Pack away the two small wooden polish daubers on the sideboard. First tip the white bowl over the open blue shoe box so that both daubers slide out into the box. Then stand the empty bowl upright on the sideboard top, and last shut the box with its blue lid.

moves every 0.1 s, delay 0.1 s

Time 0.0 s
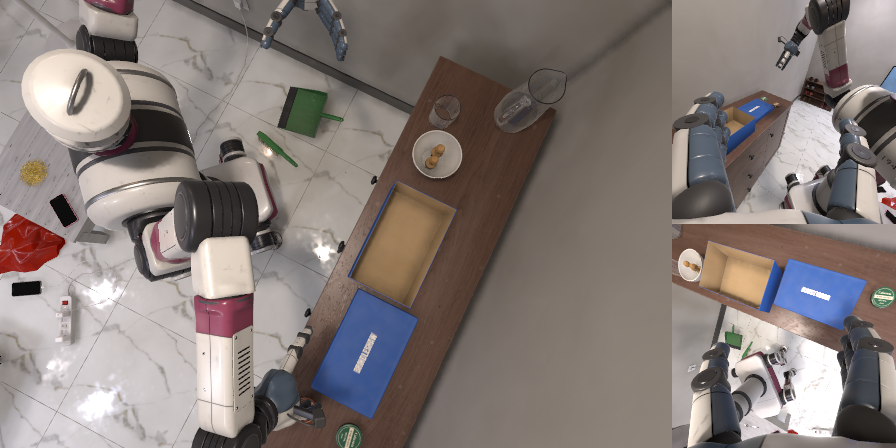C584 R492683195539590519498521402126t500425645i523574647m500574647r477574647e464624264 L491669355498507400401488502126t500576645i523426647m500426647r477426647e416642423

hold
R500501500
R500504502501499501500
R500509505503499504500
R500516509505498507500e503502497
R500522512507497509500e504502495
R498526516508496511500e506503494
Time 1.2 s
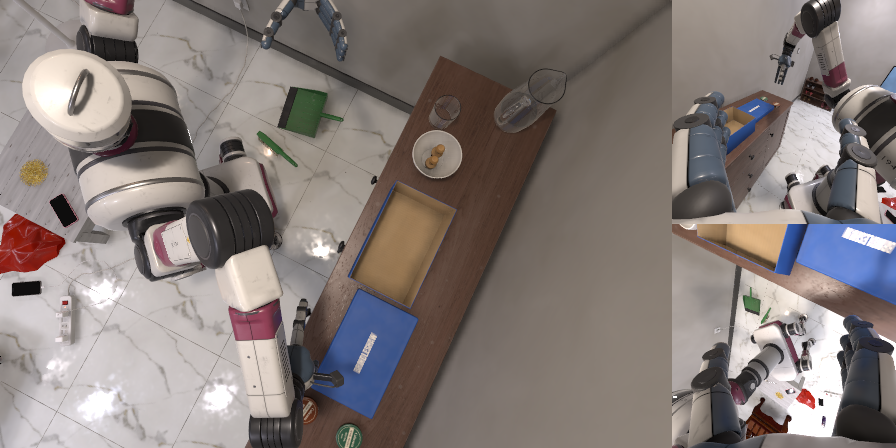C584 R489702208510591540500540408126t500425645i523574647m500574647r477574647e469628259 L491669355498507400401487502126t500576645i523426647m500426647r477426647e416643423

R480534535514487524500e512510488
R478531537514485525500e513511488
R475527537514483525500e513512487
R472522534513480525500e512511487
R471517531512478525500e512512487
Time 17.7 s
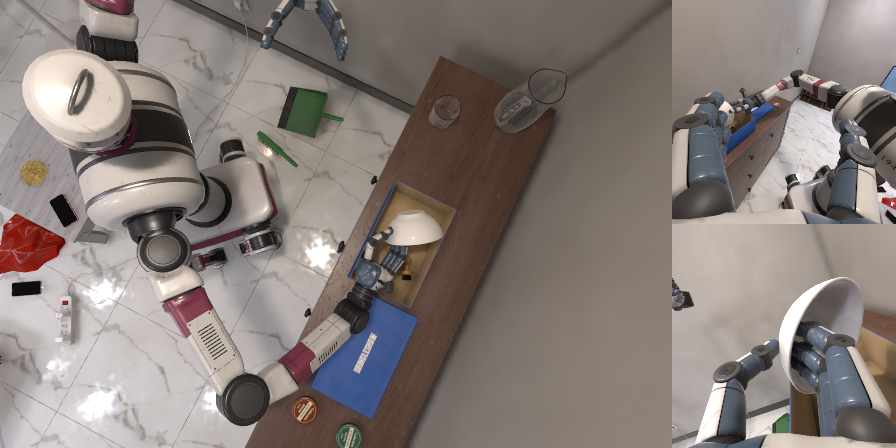C584 R543732265545488589583542464000t500488644i523511647m500505645r477506646e457702177 L491669355498507400401487502126t500576645i523426647m500426647r477426647e416643423

R497494511486500496500
R495492516481500495500
R496492517480500495500
R496493516481500496500
R496494514482500496500
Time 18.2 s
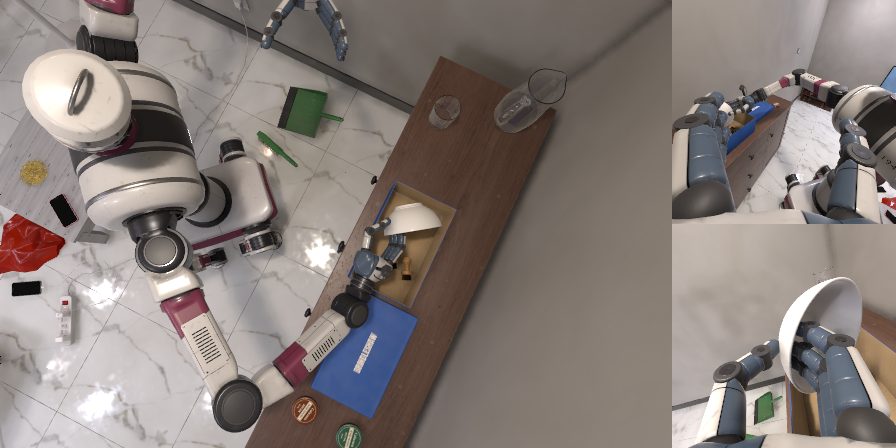C584 R541730271545506589585529456000t500488644i523511647m500505645r477506646e455699175 L491669355497507400401488502126t500576645i523426647m500426647r477426647e416643423

R497494512483500496500
R497495511485500496500i500482491
R497496511487500496500
R497497511487500496500e508488503
R497497512485500496500e511483505
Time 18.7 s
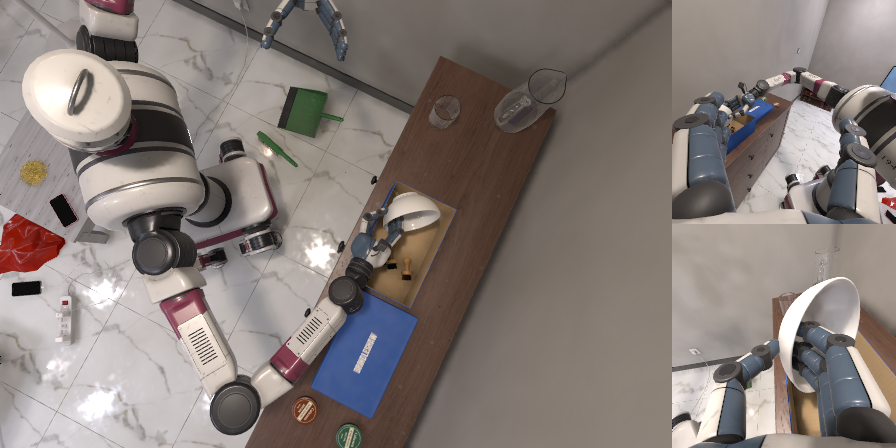C584 R539728278546531583586506450000t500488644i523511647m500505645r477506646e456696176 L491669355497507400401487502126t500576645i523426647m500426647r477426647e416643423

R497496512483500495500e513480507
R498498512482501495500e514480509
R497498515478501495500e519479515
R496498518475500494500
R496499520473500492500
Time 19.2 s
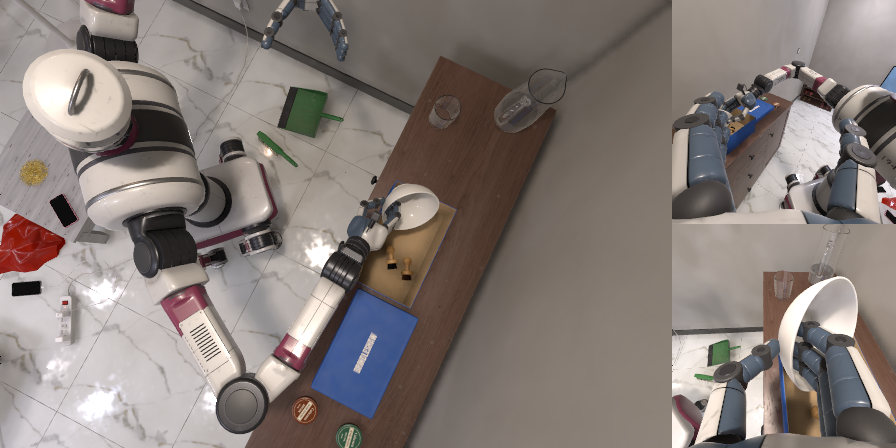C584 R538729285549553569586484451000t500488644i523511647m500505645r477506646e463685181 L491669355498507400401487502126t500576645i523426647m500426647r477426647e416643423

R496502520472501492500
R496505519472501493500
R497506518473500493500
R504506518476499493500
R514505518479499494500
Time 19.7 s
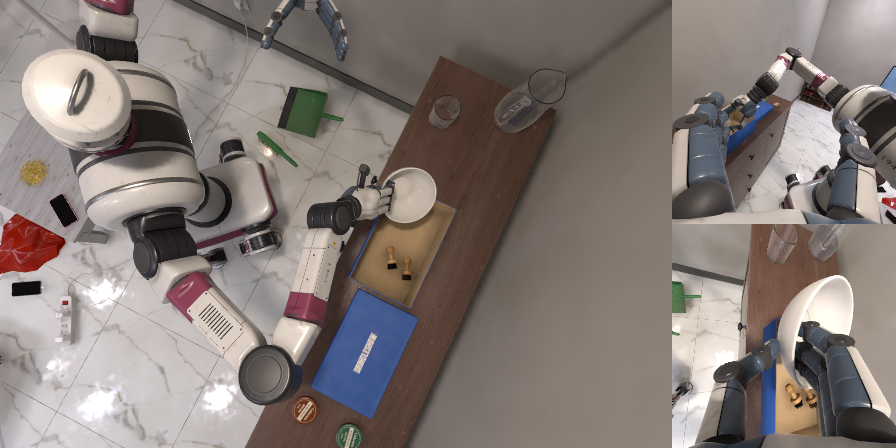C584 R536731295558573537582452468000t500488644i523511647m500505645r477507647e479668200 L491669355498507400401488502126t500576645i523426647m500426647r477426647e416642423

R528504516484499496500
R540503515489498497500e518495538
R547502514492497497500i500482490m500491496r500489494e517502534
R551502514493497497500e515503535
R552501515493497497500e515506537
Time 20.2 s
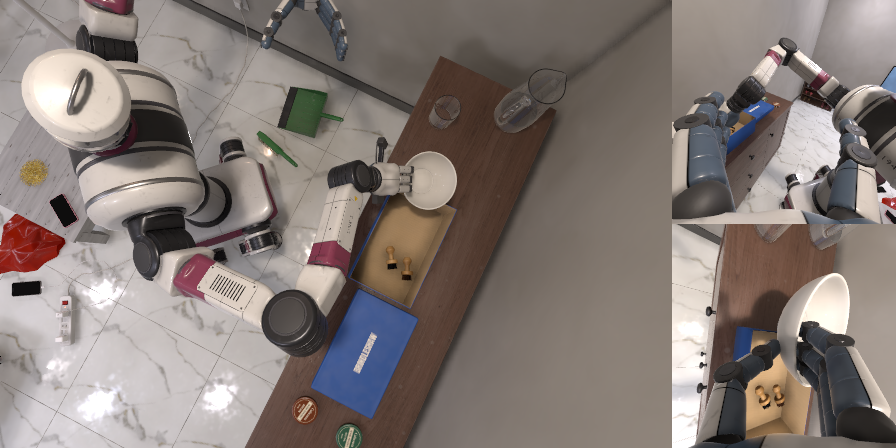C584 R552734303562576518579440485000t500489644i523511646m500505645r477508647e490662223 L491669355498507400401488501126t500576645i523426647m500426647r477426647e416642423

R552501515494496497500
R553501514494496496500
R553502513494497496500
R553502514494497496500t500518492i500483491r500487494e512523541
R552502514494497496500e511530543
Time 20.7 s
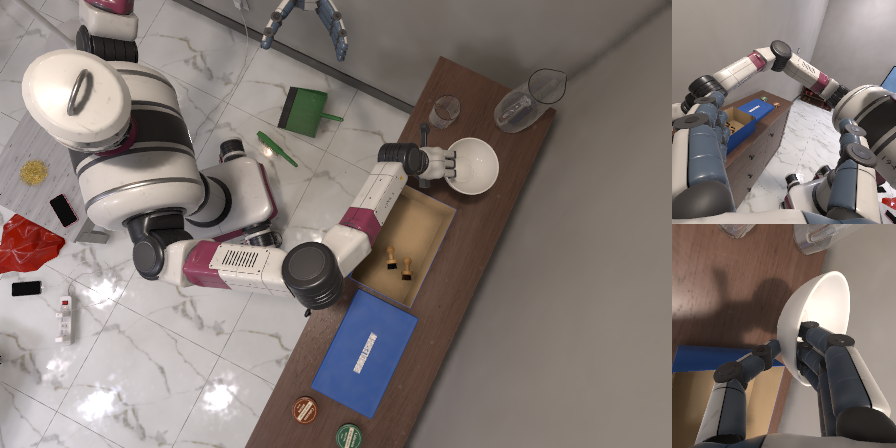C584 R580735311564576512577436498000t500489644i523510646m500506645r477509647e497667244 L491669355498507400401488501126t500576645i523426647m500426647r477426647e416642423

R545507511495497497500
R536513509496497497500
R524523505497498497500
R513531502
R506537499t500517492r500486493
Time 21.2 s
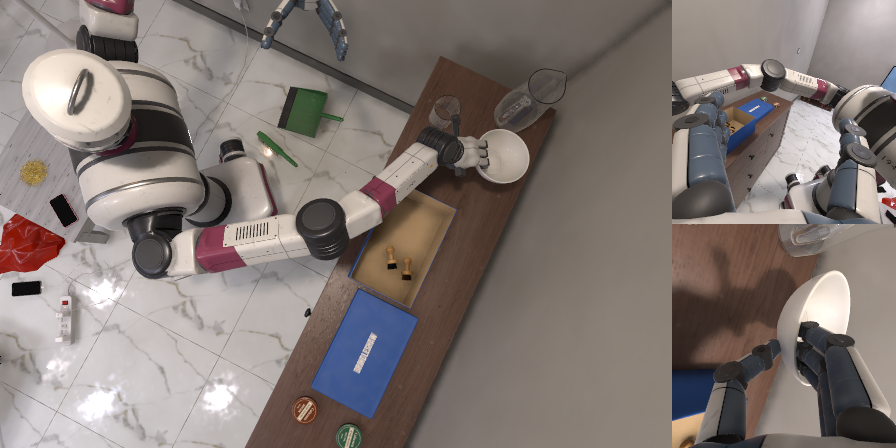C584 R601742317565575508575434508000t500489644i523510646m500506645r477509647e500684265 L491669355498507400401488502126t500576645i523426647m500426647r477426647e416642423

R503539499
R501538499
R501534500
R500525500
R500516500
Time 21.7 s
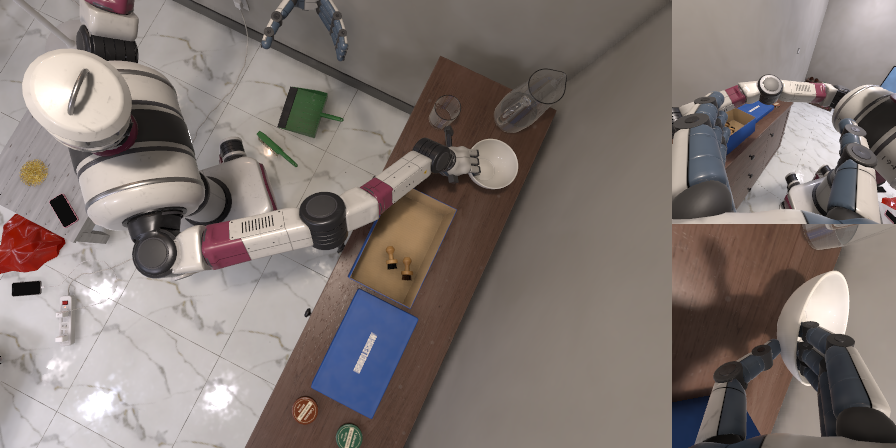C584 R602762317566575508574434508000t500489644i523510646m500506645r477509647e500696271 L491669355498507400401487502126t500576645i523426647m500426647r477426647e416642423

R501507499
R500502500
hold
hold
R500501500500500498500
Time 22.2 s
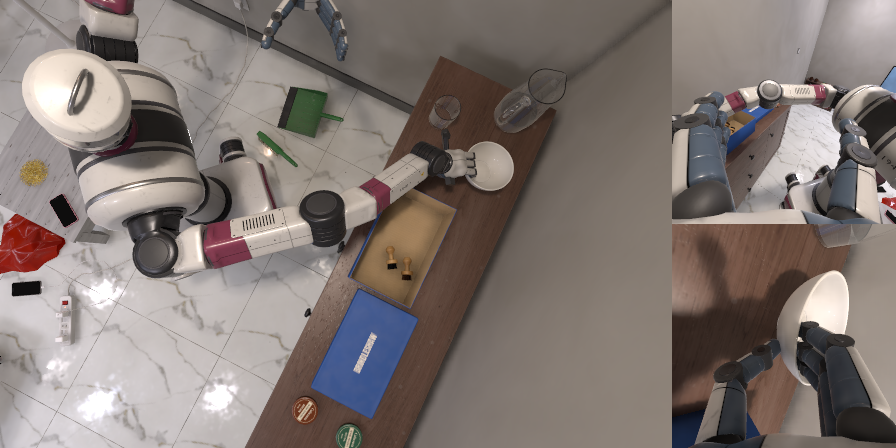C584 R602767317566575508574433508000t500489644i523510646m500506645r477509647e500700272 L491669355498507400401488502126t500576645i523426647m500426647r477426647e416642423

R500505500501500497500
R500509500502500496500r500485492
R500511499503500495500e502507493
R500512499503500495500e501508494
R500510500e500507498
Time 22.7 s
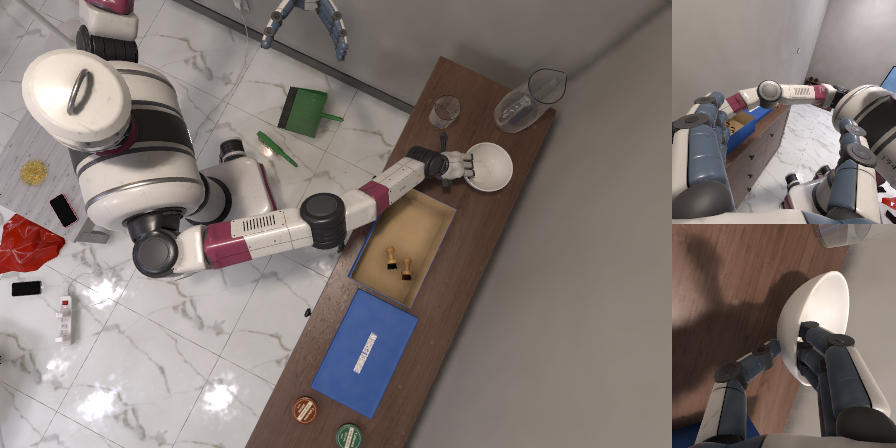C584 R602770317569571510571430506000t500489644i523510646m500506645r477509647e500701270 L491669355498507400401487502126t500576645i523426647m500426647r477426647e416642423

R500507501501500498500e500505501
R500504501e500503502
Re500501501
R500499500
hold
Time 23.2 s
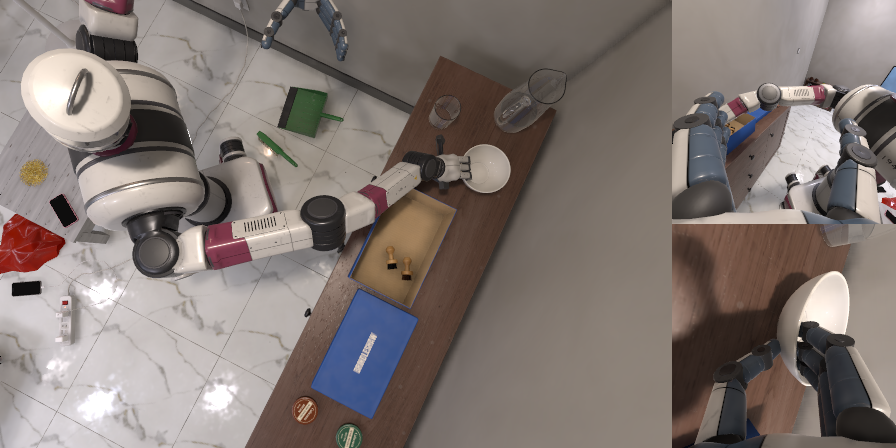C584 R602774317571569511569428505000t500489644i523510646m500506645r477508647e500703270 L491669355498507400401488502126t500576645i523426647m500426647r477426647e416642423

hold
hold
hold
hold
R501498500
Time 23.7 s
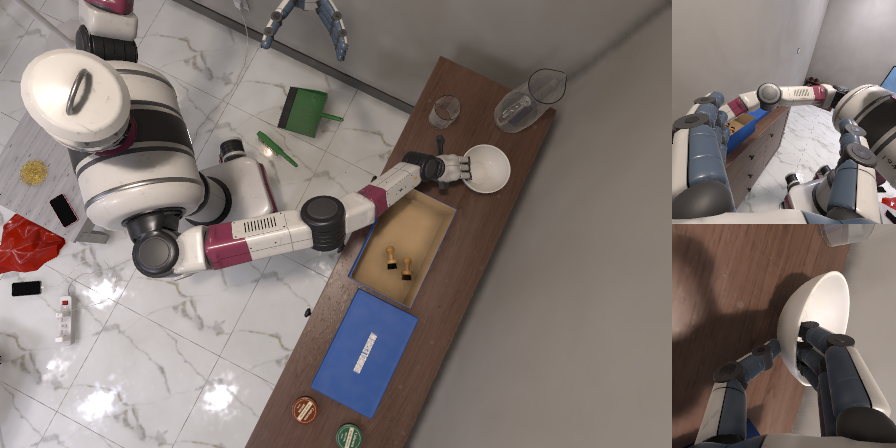C584 R602774317571569511569428505000t500489644i523510646m500506645r477508647e500704270 L491669355498507400401487502126t500576645i523426647m500426647r477426647e417642423

hold
hold
R500499501
hold
R500500500500500500500t500509496i500492496m500496498r500492496
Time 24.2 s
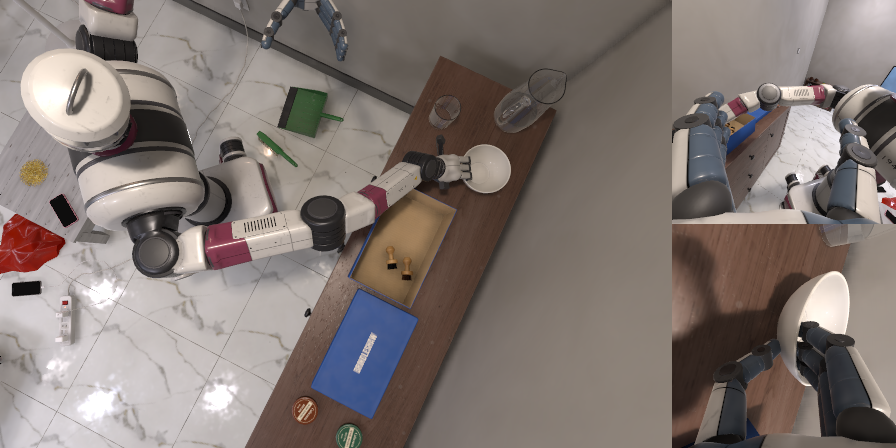C584 R602774317571569511569428505000t500489644i523510646m500506645r477508647e500704270 L491669355498507400401487502126t500576645i523426647m500426647r477426647e416642423

Rt500501500i500499500m500499500r500499500
Rt500499500i500501500m500501500r500502500
Rt500497500i500502500m500503500r500503500
Rt500497499i500503499m500504499r500504499
Rt500492500i500508499m500511500r500510499
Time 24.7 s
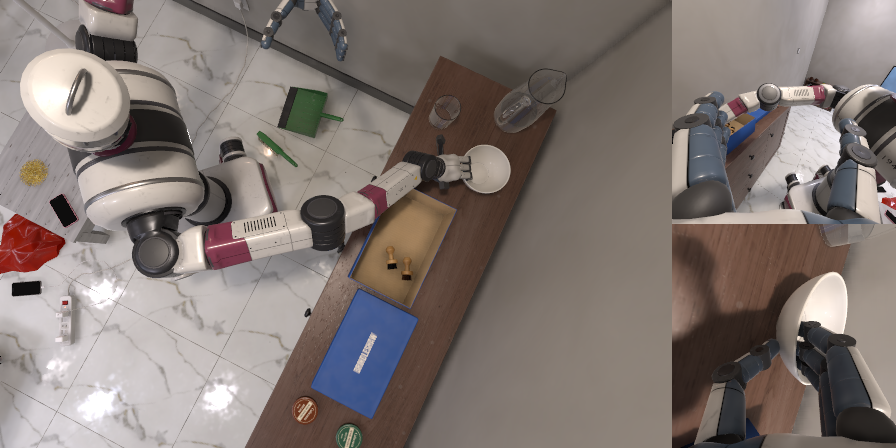C584 R602774317571569511569428505004t500486644i523513647m500507646r477511648e499704270 L491669355498507400401488502126t500576645i523426647m500426647r477426647e416642423

Rt500487501i500509500m500513501r500512500
Rm500511501r500509500
Rt500495501i500504501
Rm500503500
R500499500t500501500
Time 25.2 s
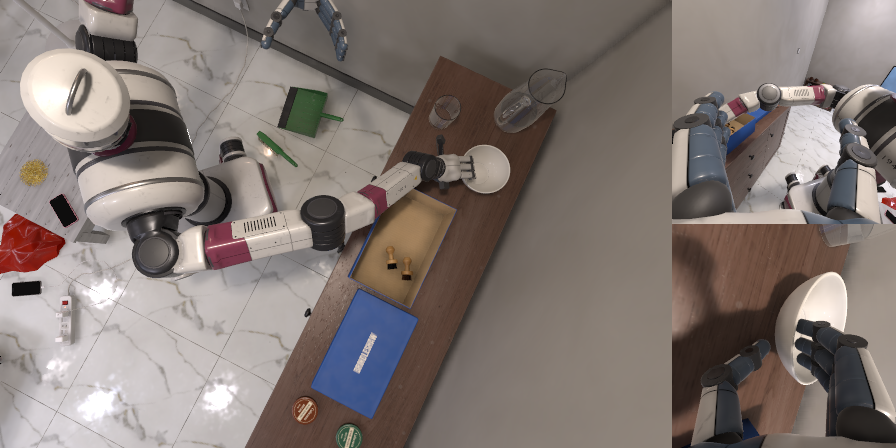C584 R602774317571569511569428505029t500474645i523522646m500521646r477522647e500704270 L491669355498507400401488502126t500576645i523426647m500426647r477426647e417642423

R499497500i500501500m500501500
R497493500
R494489499
R492484499
R492479499
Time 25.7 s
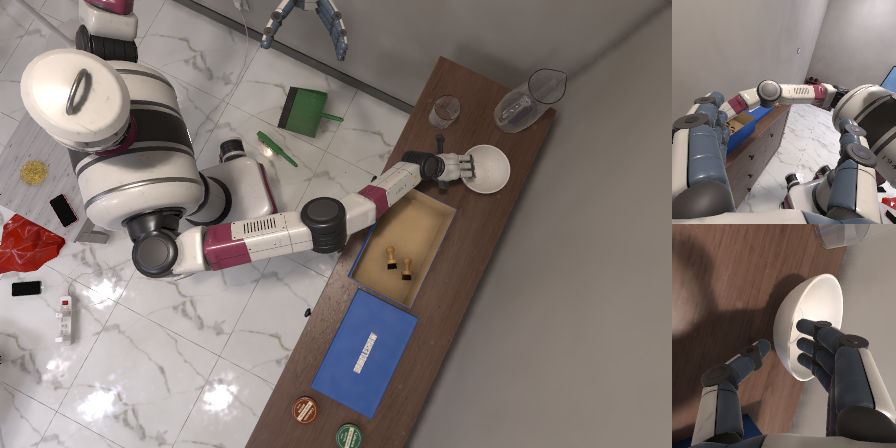C584 R601771317571569511569428505030t500475645i523523647m500523646r477523647e500700268 L491669355498507400401488502126t500576645i523426647m500426647r477426647e417642423

R492473500
R492467499
R492464499
R493464499
R494470500
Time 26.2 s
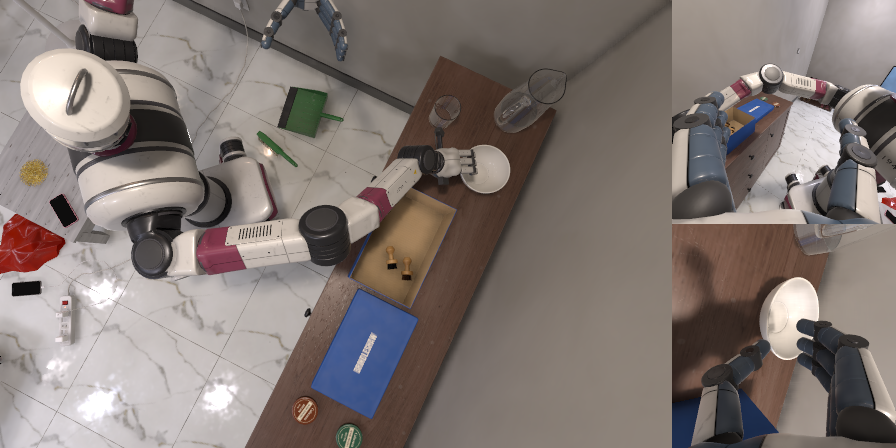C584 R597756317572569511569428505030t500475645i523523647m500523646r477523647e501685261 L491669355497507400401488502126t500576645i523426647m500426647r477426647e417642423

R496479500
R498489500
hold
R500499500
hold
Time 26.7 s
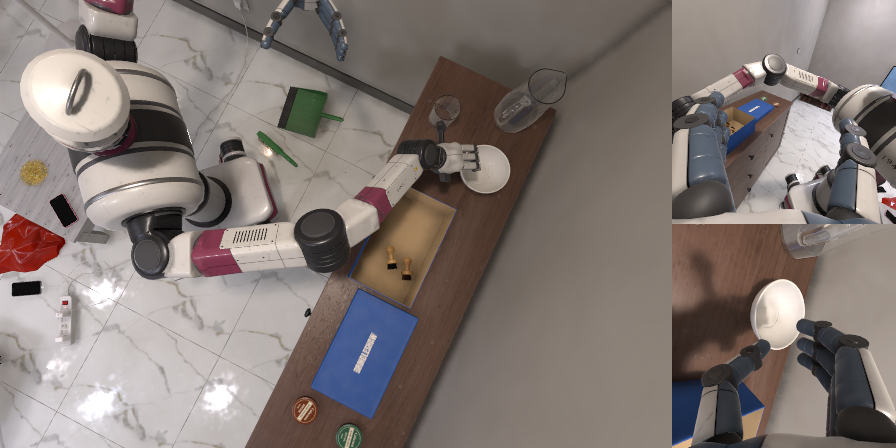C584 R595746317571569511569428505030t500475645i523523647m500523646r477523647e500678258 L491669355498507400401488502126t500576645i523426647m500426647r477426647e417642423

hold
R499495495501502500500t500492500i500508500m500509500r500508500e500498492
R497490488502504500500t500484500i500517500m500517500r500517500
R494483476504507500500t500477500i500522500m500523500r500522500
R491478466506510500500t500479500i500520500m500520500r500520500
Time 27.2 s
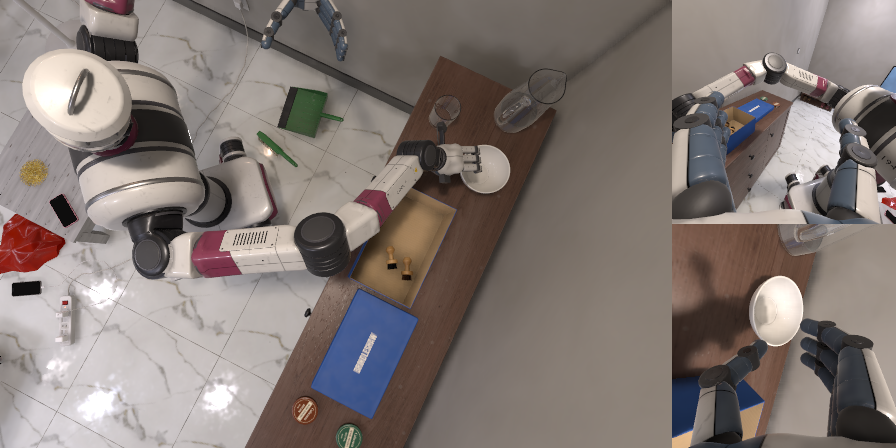C584 R594744314572569510569428502044t500469645i523530647m500530647r477530647e500677255 L491669355498507400401487502126t500576645i523426647m500426647r477426647e417643423

R488480458508512500500
R487486454509514500500e491486458
R487492450509515500500e491493457
R487495449509516500500
R487497448509516501500
